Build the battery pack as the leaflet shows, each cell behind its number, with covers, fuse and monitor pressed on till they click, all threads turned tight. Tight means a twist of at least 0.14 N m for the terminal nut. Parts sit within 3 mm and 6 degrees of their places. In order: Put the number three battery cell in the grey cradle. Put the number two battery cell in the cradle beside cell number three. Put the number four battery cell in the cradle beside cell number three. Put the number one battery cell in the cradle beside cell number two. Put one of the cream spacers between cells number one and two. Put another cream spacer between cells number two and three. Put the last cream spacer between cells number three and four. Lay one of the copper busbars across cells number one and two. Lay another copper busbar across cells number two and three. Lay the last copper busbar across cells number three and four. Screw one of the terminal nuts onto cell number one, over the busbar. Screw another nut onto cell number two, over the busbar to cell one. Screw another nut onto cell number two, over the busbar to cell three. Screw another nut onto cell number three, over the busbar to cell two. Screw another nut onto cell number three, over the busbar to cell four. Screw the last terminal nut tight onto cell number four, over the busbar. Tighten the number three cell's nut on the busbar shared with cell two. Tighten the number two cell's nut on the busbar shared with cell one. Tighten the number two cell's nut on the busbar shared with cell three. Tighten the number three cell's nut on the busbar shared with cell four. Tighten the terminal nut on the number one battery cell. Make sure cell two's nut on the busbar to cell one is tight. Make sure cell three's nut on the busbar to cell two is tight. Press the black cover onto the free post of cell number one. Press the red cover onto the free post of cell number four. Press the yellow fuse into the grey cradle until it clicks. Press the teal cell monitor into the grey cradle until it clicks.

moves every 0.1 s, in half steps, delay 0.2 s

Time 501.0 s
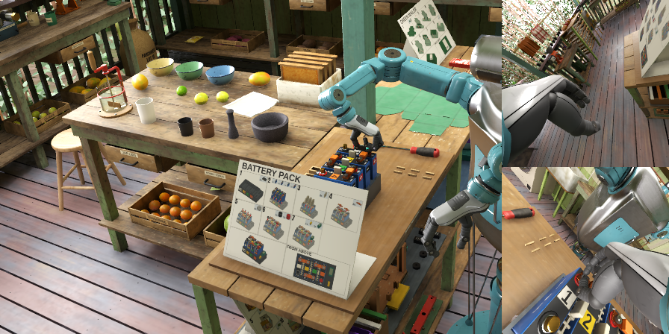C531 R565752674500600500592500460001t516535606i518558609m507543567e594699724 L578711499500600500599500513043t515482625i521424626m505424626e668690486

R496502498500522500500
R496502498500522500500t505520488m500501498
R495502497499522502500
R495502497499522502500
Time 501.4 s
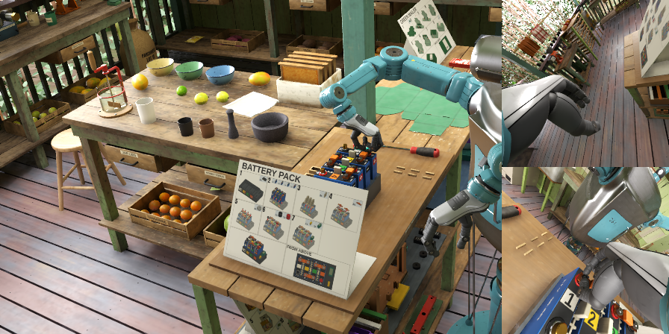C531 R565752674500600500585500448001t515535606i518558609m507543564e596699727 L578711499500600500599500513043t515482625i521424626m505424626e668690486

R494502499498522499500
R494504499498522499500
R494504499500524500500e512498512
R494502499499524502500
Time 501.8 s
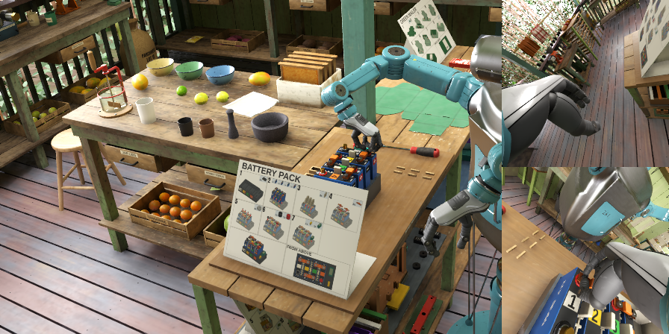C531 R565752674500600500577500436002t514535606i518558609m507544563e598700729 L578711499500600500599500513043t515482625i521424626m505424626e668690486

R494504499499522502500
R492504498500522500500
R492504498500520500500
R492504498500516500500t509520488m500501500
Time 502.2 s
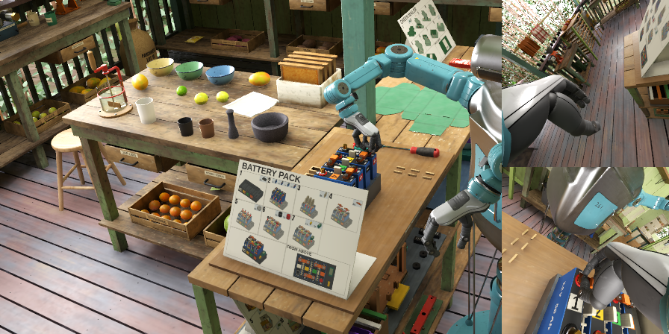C531 R565752675500600500567500426002t513535606i518558609m507544563e601700732 L578711499500600500599500513043t515482625i521424626m505424626e668690486

hold
hold
R494502499t507516491i503484490
Rt502506497i501494497
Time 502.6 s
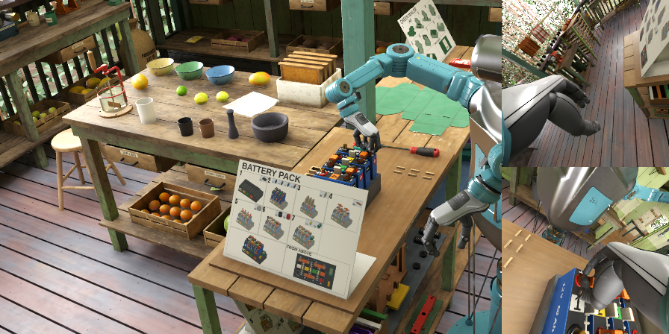C531 R565752675500600501561500421002t513534606i518558609m507545563e602700733 L578711499500600500599500513043t515482625i521424626m505424626e668690486

Rt500499500i499500500
Rt499498500i499502500
R496498500t499497500
R497492501t500497500i500502500
R500484500t500498500i500503500
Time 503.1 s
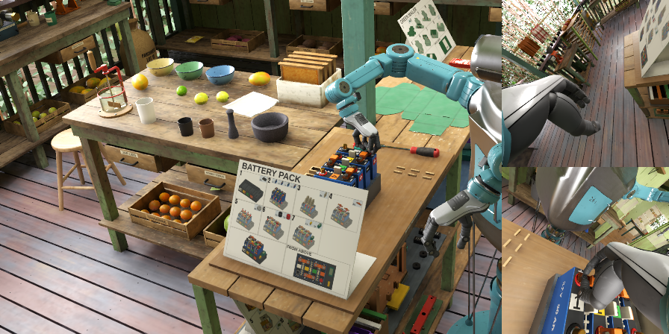C531 R564752674500600500560500420004t513533606i518560609m507545563e602700734 L578711499500600500599500513043t515482625i521424626m505424626e668690486

R500482500
Rt502500500i500502499m500499505
R500496500t504500500m500498507
Ri500500499m500498508
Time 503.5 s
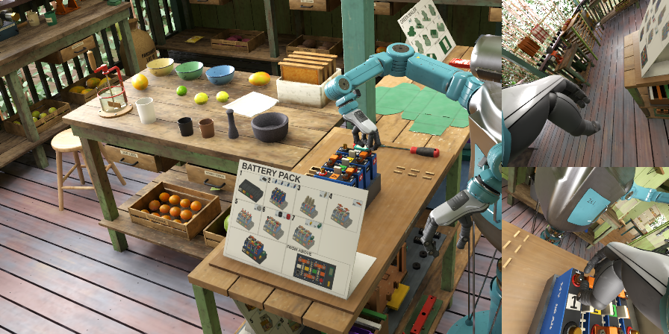C531 R564749675500600500560500420008t513531606i518563609m507545563e603700733 L578711499500600500599500513043t515482625i521424626m505424626e668690486

Rm500500506
hold
R496498494500496500500t501500500m500501502
R488492483500486500500
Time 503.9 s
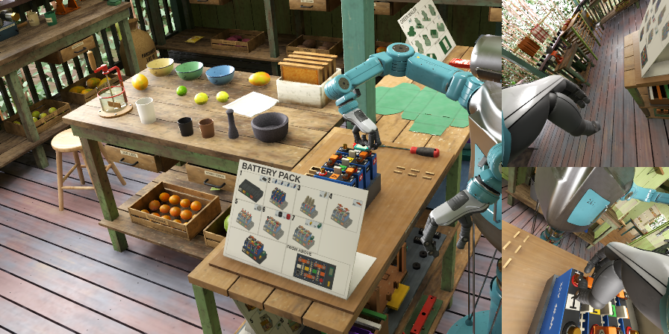C531 R564749675500600500560500420007t517531606i518563608m507543572e603699733 L578711499500600500599500513043t515482625i521424626m505424626e668690486

R478490467500474500500e458486455
R471492454500462500500m499500501e443482434
R469494454500460500500
R474494463499468502500m500500501
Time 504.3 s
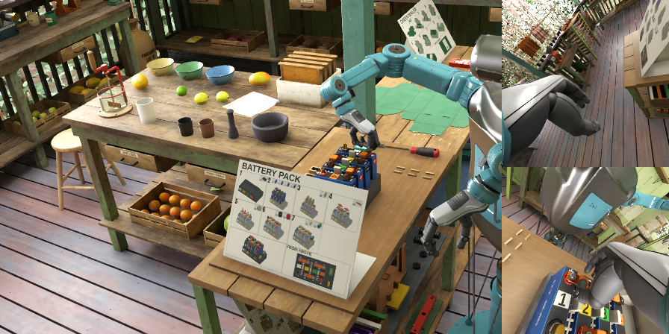C531 R561748670500600500570500429008t517531606i518563608m507544573e598698729 L578711499500600500599500513043t515482625i521424626m505424626e668690486

R485496477499480502500
R494500490
R499500497500498500500
hold
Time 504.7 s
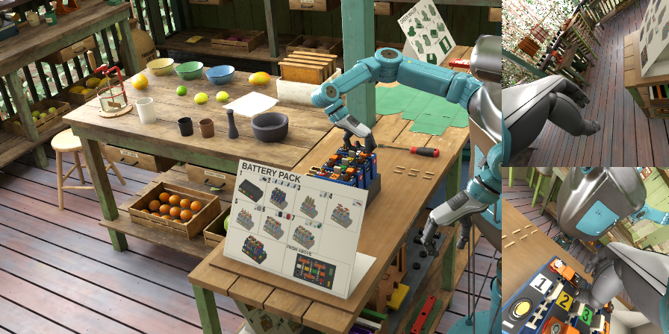C531 R557747663500600500583500444008t517531606i518563608m506544574e589696717 L578711499500600500599500513043t515482625i521424626m505424626e668690486

R500500500
R500500500500498500500
R500504500500482500500
R500508500500466500500
R500512500500454500500e479498465
R500516500500452500500
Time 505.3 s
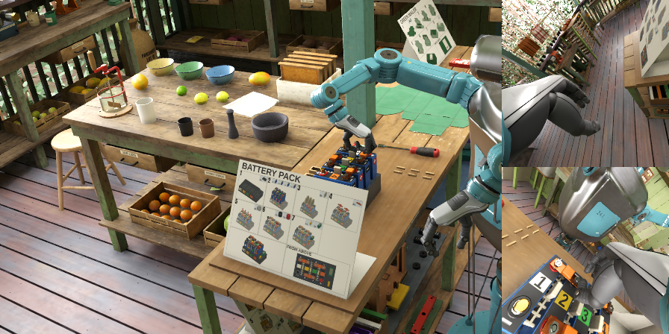C531 R557747663500600500586500448008t517531606i518563608m506544574e588697716 L578711499500600500599500513043t515482625i521424626m505424626e668690486

R500520500502466501500
R500524500
R500518500500496500500
hold
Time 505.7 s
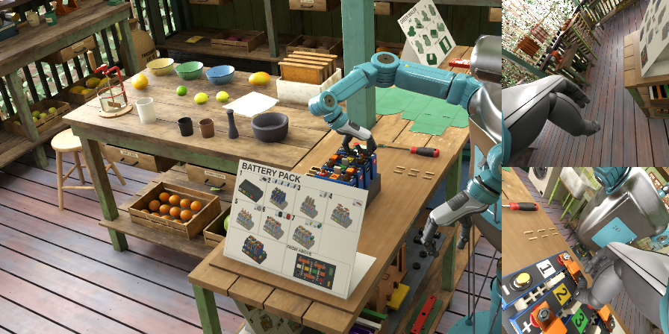C531 R557750663500600500597500476008t517531606i518563608m506544574e585697710 L578711499500600500599500513043t515482625i521424626m505424626e668690486

hold
hold
Rt500505500i500495500
hold
Ri500495500
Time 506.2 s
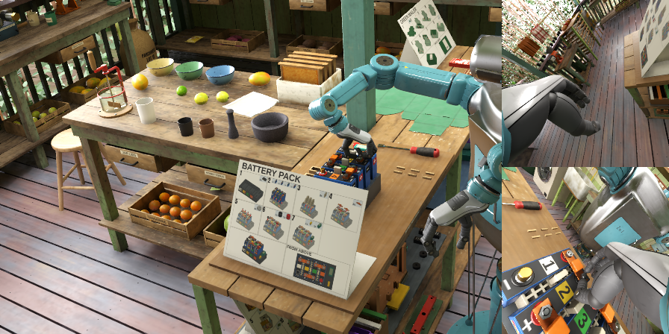C531 R557752663500600500597500478008t517531606i518563608m506544574e585699710 L578711499500600500599500513043t515482625i521424626m505424626e668690486

Ri500500499
Rt501500499i501496498
Rt501507495i502489494m500500497
Rt502514491i504483490
R499500502t502517489i504481488m500500497
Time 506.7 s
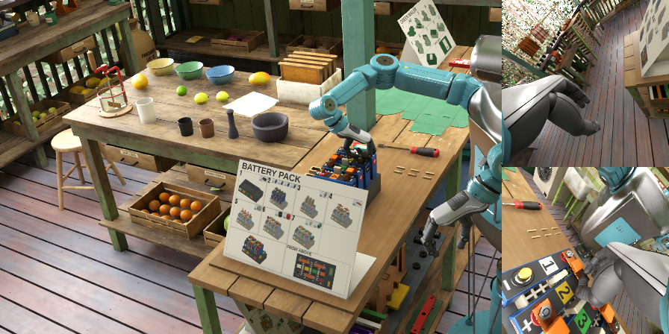C531 R557752663500600500597500478001t518536606i518560608m506544574e585699710 L578711499500600500599500513043t515482625i521424626m505424626e668690486

R497500501500504500500t502518489i504480488m500500497
R497502501500512500500t502519488m500500497
R497502501500520500500i504480487m500500497
R496502503500522500500m500500497
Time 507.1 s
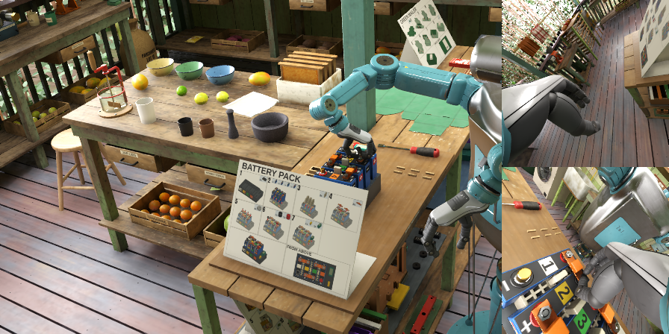C531 R557752663500600500597500477001t518535606i519559608m507544571e585699710 L578711499500600500599500513043t515482625i521424626m505424626e668690486

R496502503500522500500
R497502501500520500500m500500497
R497502501500520500500
R496502500500522500500t504519487m500500497
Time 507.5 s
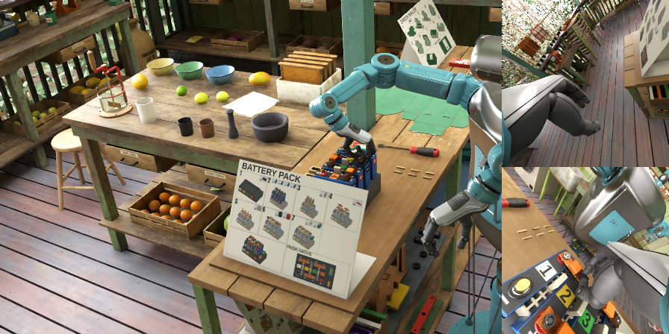C531 R557752663500600500593500464001t517535606i519558609m507544567e586699713 L578711499500600500599500513043t515482625i521424626m505424626e668690486

R496504500500524500500
R496504500500524500500e509494513
R496504500500522500500
R496504500500522500500
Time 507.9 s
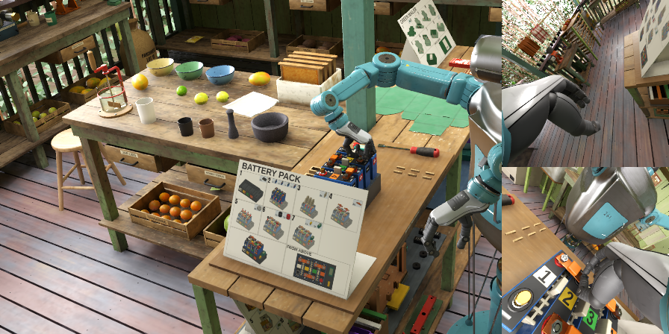C531 R557752663500600500587500451001t516535607i519559609m507544564e588699715 L578711499500600500599500513043t515482625i521424626m505424626e668690486

R496504500500522500500
R496504500500522500500
R496504500500524500500t506520487m500501499
R494504499500524500500
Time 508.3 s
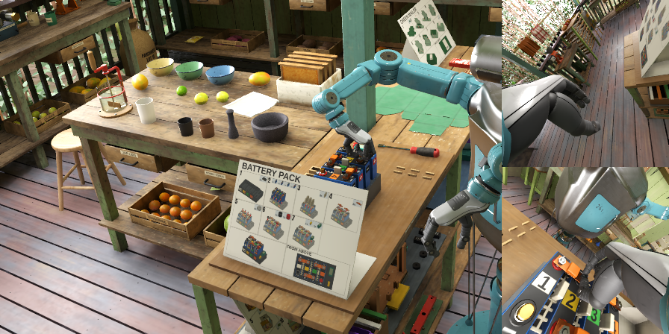C531 R557752663500600500579500439002t515535607i519559609m507544563e589699718 L578711499500600500599500513043t515482625i521424626m505424626e668690486

R494504499499522502500
R494504499499520502500
R494504499500516500500
hold
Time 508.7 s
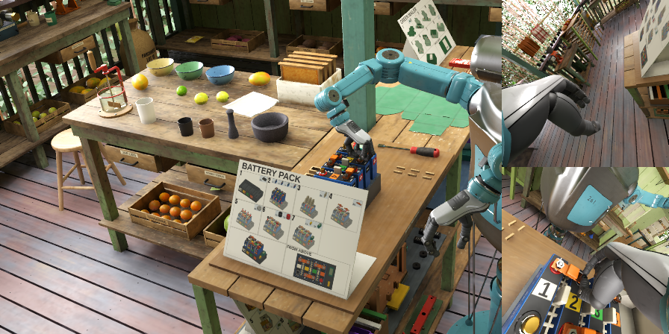C531 R557752663500600500570500428002t514535607i519559609m507545562e592699721 L578711499500600500599500513043t515482625i521424626m505424626e668690486

hold
R494502499t506516491i502484490
R495502502t502506497i500494497
Rt500499500i499500500
Rt499498500i499501500
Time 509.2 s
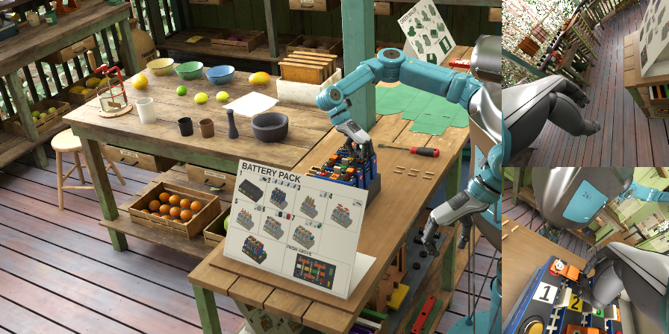C531 R557752663500600500565500424002t514535607i519559609m507545562e593699723 L578711499500600500599500513043t515482625i521424626m505424626e668690486

R496498500t500497500i500502500
R498492499t500496500i501502499
R500484500i500503500
R500482500t501499500i499503500m500499503
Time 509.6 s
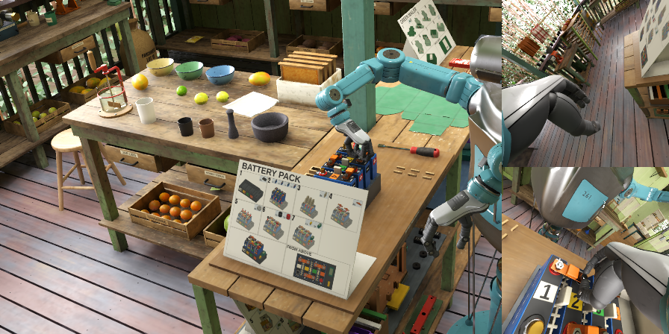C531 R557752663500600500565500424005t513533606i519560609m507545562e593699723 L578711499500600500599500513043t515482625i521424626m505424626e668690486

R500488500t502500500i499501499m500499506
Rt503500500
Rt503500500m500500506
Rm500500506
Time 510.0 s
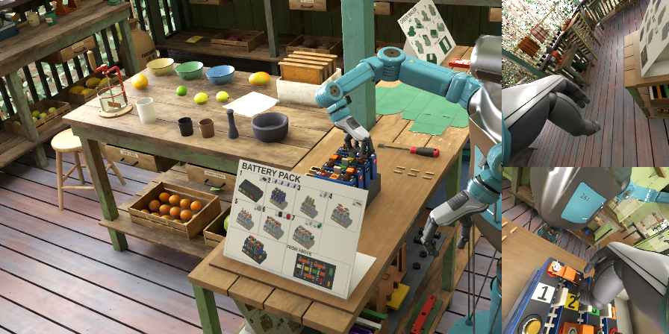C531 R557749663500600500564500424008t514531606i518563608m507544565e593698723 L578711499500600500599500513043t515482625i521424626m505424626e668690486

hold
R498490499500504500500m500500503e504490500
R496468500500512500500e508480502
R493460501500528500500
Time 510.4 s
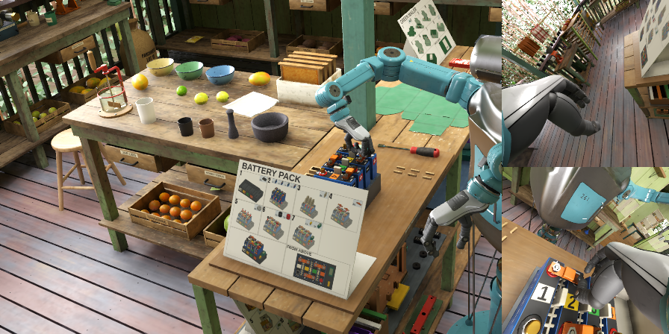C531 R557749663500600500564500424007t517531606i518563608m507544573e593698723 L578711499500600500599500513043t515482625i521424626m505424626e668690486

R486468502500550500500
R481480502500564500500
R481492502500568500500e533490532
R481498502500568500500
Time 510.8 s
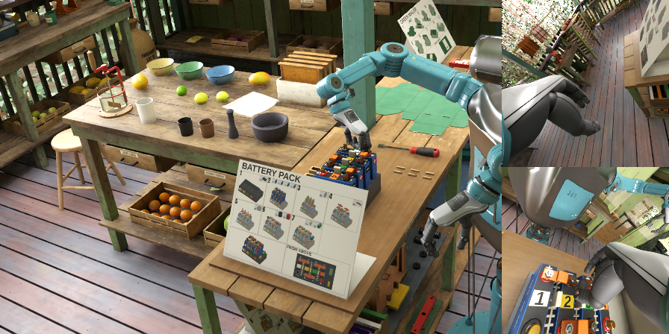C531 R555743663500600500548500412007t517531606i518563608m507544574e596695725 L578711499500600500599500513043t515482625i521424626m505424626e667690486

R479498501499568502500
R479500501499568502500
R481498502497568501500e531490522
R482498500497568501500e528484516
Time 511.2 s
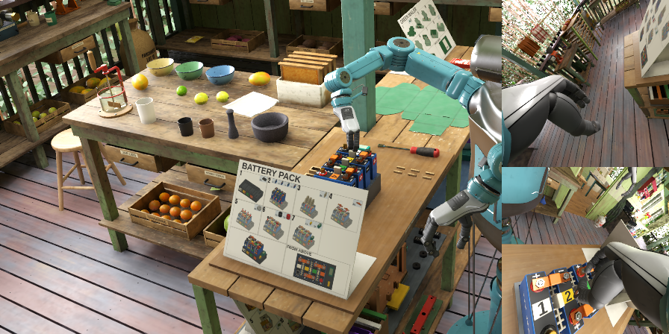C531 R551741664500600501501501400007t517531606i518563608m507544574e603694732 L578711499500600500599500513043t515482625i521424626m505424626e668690486

R482498500500568500500
R479498501500568500500e515484505
R479498501500568500500e507494504
R481498502500570500500e501494498
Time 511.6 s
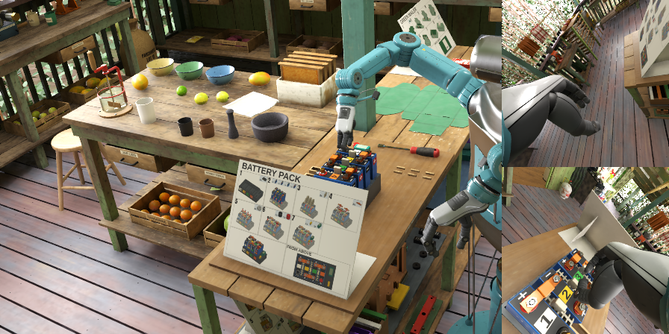C531 R547741664500600500454500411007t517531606i518563608m507544574e608691735 L578711499500600500599500513043t515482625i521424626m505424626e668690486

R481498502500570500500
R479498501499568502500e488484483
R480498499499568502500e480484477
R480500499500570500500e473482469
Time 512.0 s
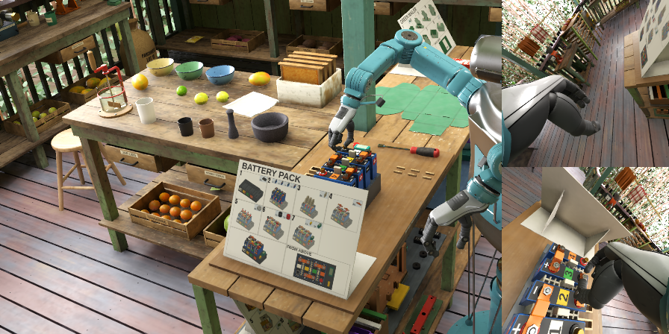C531 R543741664500600500418501443007t517531606i518563608m507544574e608688734 L578711499500600500599500513043t515482625i521424626m505424626e668690486

R479498501500570500500e470474461
R479498501500570500500e469470454
R479498501499568502500e469470449
R479502501499568502500e467472441
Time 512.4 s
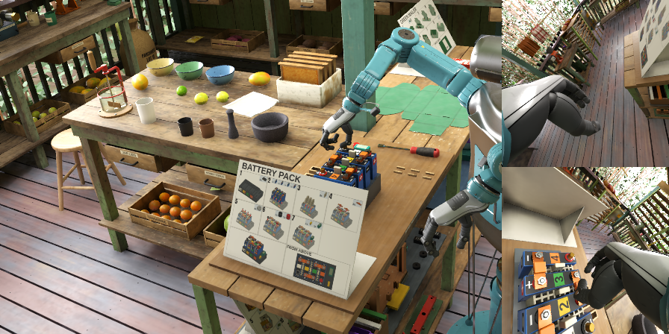C531 R539741665500600500401500489007t517531606i518563608m507544574e604684728 L578711499500600500599500513043t515482625i521424626m505424626e668690486

R480508499500568500500
R485518499500560500500
R489532499500542500500
R495532502500524500500
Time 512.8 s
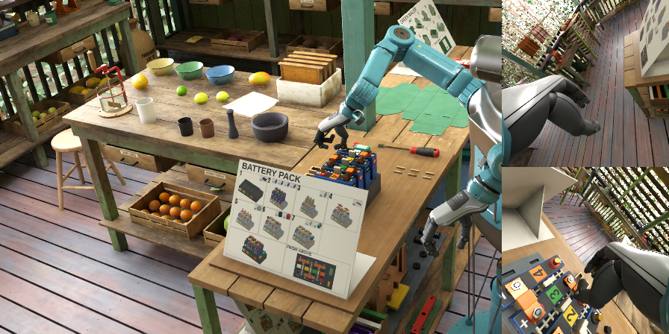C531 R534741665500600500407500537007t517531606i518563608m507544574e597679717 L578711499500600500599500513043t515482625i521424626m505424626e668690486

R497520501
hold
hold
hold
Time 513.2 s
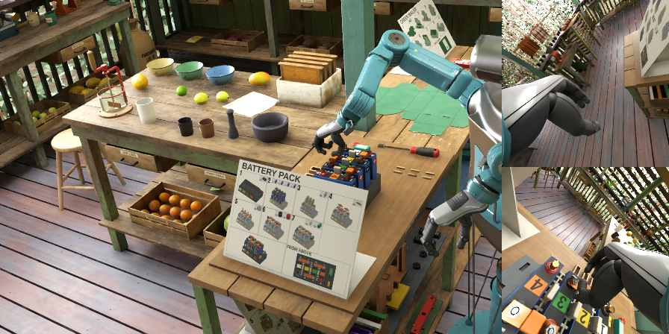C531 R533746665500600500417500556007t517531606i518563608m507544574e592680711 L578711499500600500599500513043t515482625i521424626m505424626e668690486

R500504500500484500500
R501508498500466500500
R502512496502456501500
R503516495502458501500e513512529
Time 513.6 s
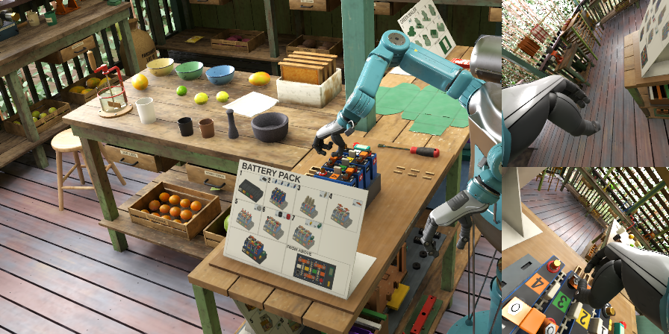C531 R533747665500600500413500549007t517531606i518563608m507544574e593681712 L578711499500600500599500513043t515482625i521424626m505424626e668690486

R502522496500472500500e508510520
R501524498
R500516500498496499500
hold
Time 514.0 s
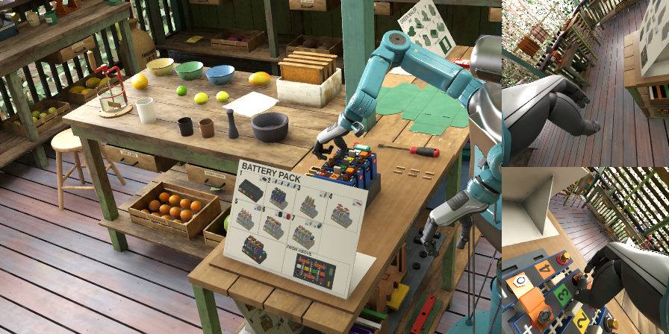C531 R533751664500600501404500527007t517531606i518563608m507544574e595683717 L578711499500600500599500513043t515482625i521424626m505424626e668690486

R500500500500500500500
hold
hold
Rt500505500i500495500
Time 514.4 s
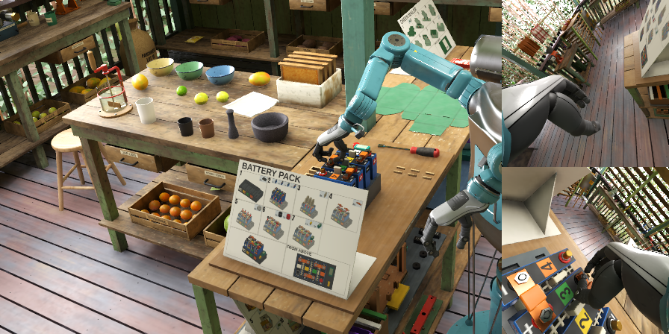C531 R533752664500600500403500526007t517531606i518563608m507544574e595684718 L578711499500600500599500513043t515482625i521424626m505424626e668690486

hold
Ri500495500
Ri500495500
Rt501501498i501496498
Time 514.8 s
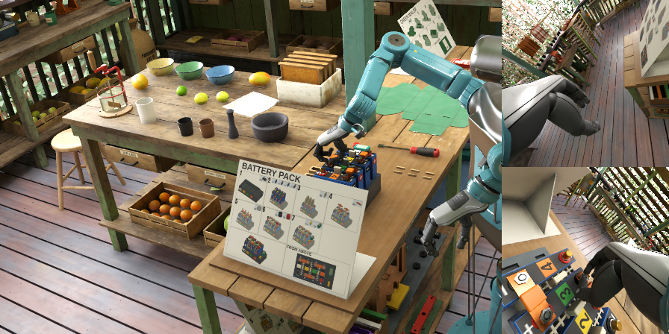C531 R533752664500600500403500526002t517535607i518559608m507544574e595684718 L578711499500600500599500513043t515482625i521424626m505424626e668690486

Rt501509494i502490493m500500497
Rt502516489i504484488
Rt502518489i504483488m500500497
R500500500500504500500t502520488i504481487m500500497
R500500500500512500500m500500497
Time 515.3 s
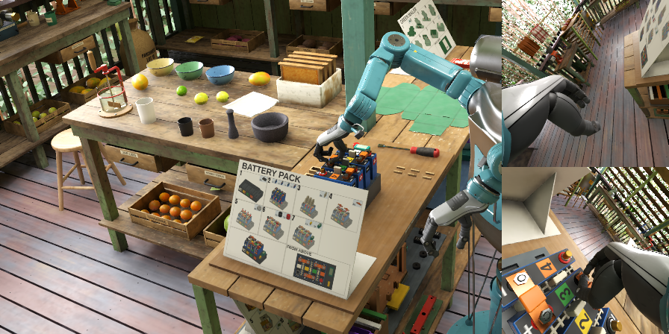C531 R533752664500600500403500526002t518534606i518558608m507544571e595684718 L578711499500600500599500513043t515482625i521424626m505424626e668690486

R500502500500518500500m500500497
R501502498500520500500m500500497
R501502498500522500500
R502502501500522500500m500500497
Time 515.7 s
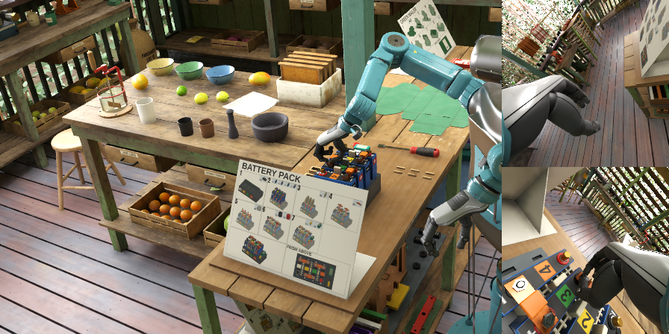C531 R533752664500600500406500535001t517535606i519558608m507544568e594684716 L578711499500600500599500513043t515482625i521424626m505424626e668690486

R502502501500520500500
R502502501500520500500
R502502501500522500500t505520488m500501498e491492478
R502502501500522500500
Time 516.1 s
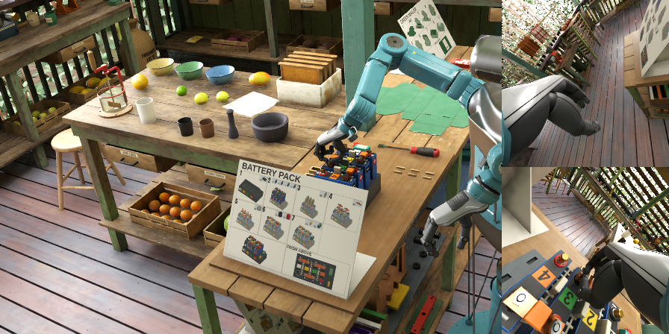C531 R533752664500600500412500548001t516535606i519558608m507544565e592683713 L578711499500600500599500513043t515482625i521424626m505424626e668690486

R502502501500522500500
R502502501500522500500
R502502501501522498500
R502502501501522498500
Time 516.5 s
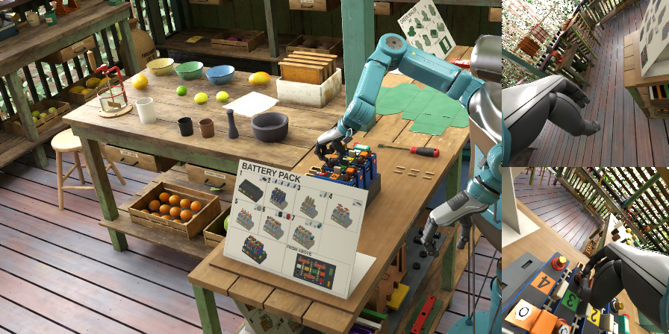C531 R533752664500600500420500560002t515535607i519558609m507545563e590682709 L578711499500600500599500513043t515482625i521424626m505424626e668690486

R504504502502522501500
R504504502502522501500
R504504502500520500500
R504502502500520500500
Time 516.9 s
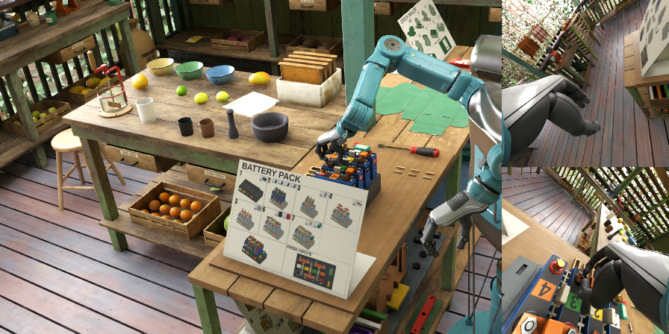C531 R533752663500600500430499571002t514535607i519559609m507545563e588682705 L578711499500600500599500513043t515482625i521424626m505424626e668690486

R504502502500516500500t508520487
hold
hold
Rt507516491i502484490
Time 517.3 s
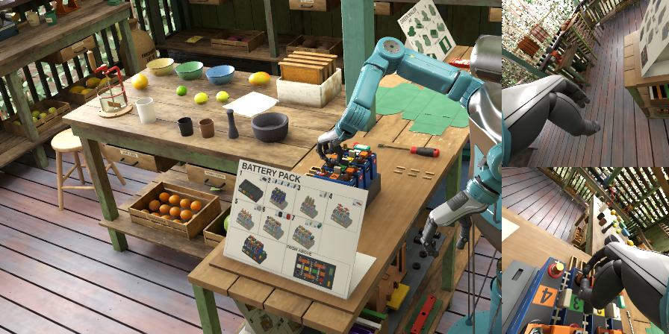C531 R533752663500600500438499578002t513535607i519559609m507545563e587682703 L578711499500600500599500513043t515482625i521424626m505424626e668690486

R502502501t502506497i500494497
Rt500499500i500501500
Rt500498500
R504496502t500497500i500502500
R502490501t500497500i500503500
R500484500t501498500i499504500m500499502
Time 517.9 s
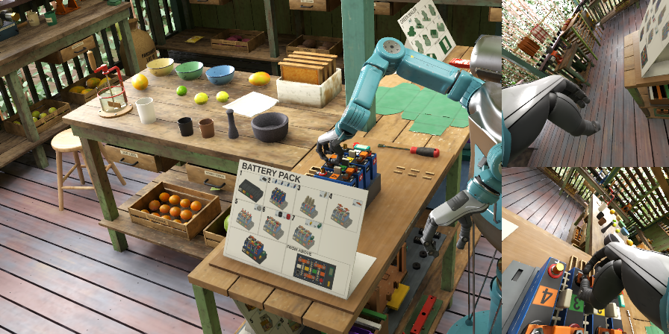C531 R533752663500600500438500579003t513534607i519559609m507545563e587683702 L578711499500600500599500513043t515482625i521424626m505424626e668690486

R498484499t503499500m500499506
R498488499t503500500i499501499m500498507
Rt503500500m500499507e504492497
Rm499500505
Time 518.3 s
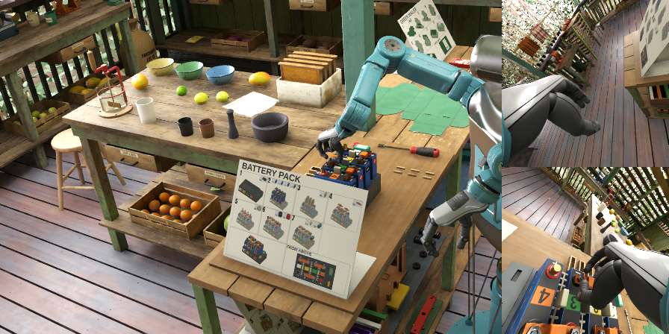C531 R533750664500600500439500579007t514531607i519563609m507544565e587682703 L578711499500600500599500513043t515482625i521424626m505424626e668690486

Rm499501504
Rt501500500
R502490501
R500472500
